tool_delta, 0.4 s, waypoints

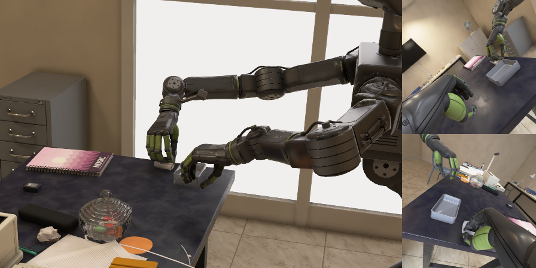R -55 738 1780, 18 95 -26, -42 -17 -89, 5, tips 18 45 122, 22 59 126, 4 70 125, -12 73 122, -28 77 109. L 22 692 1538, -33 93 17, 82 37 -43, 19, tips 15 -30 124, 21 -64 125, 4 -64 126, -12 -64 121, -27 -66 109. Camera 756, 1 35 94, 100 -4 0

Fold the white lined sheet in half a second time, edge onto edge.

R499500504505498501496t501503499i500496499m500500500r500501500l500501500 L499500500500500500501t500501501i500499500m500500500r500500500l500500500
